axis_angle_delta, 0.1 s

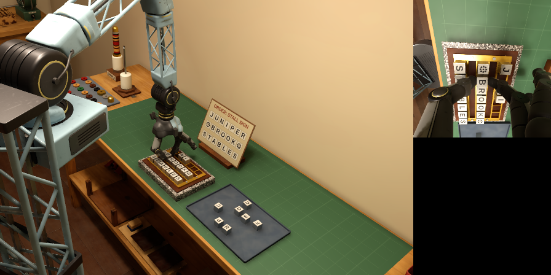R 620 -36 74, 3 -2 -100, 91 -42 4, 20, tips 0 -23 176, 30 111 168, 0 21 178, -30 111 168. Camera -579 -743 1094, 76 34 -56, 44 -90 5

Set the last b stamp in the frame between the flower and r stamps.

position: 0.1 -0.1 -0.7; rotation: -0.10 -0.99 -0.10 0.1; gripper: 0.6; thumb: 0.0 0.3 -0.1; index: 0.0 0.0 0.0; middle: 0.0 -0.5 -0.2; ring: 0.0 0.0 0.0
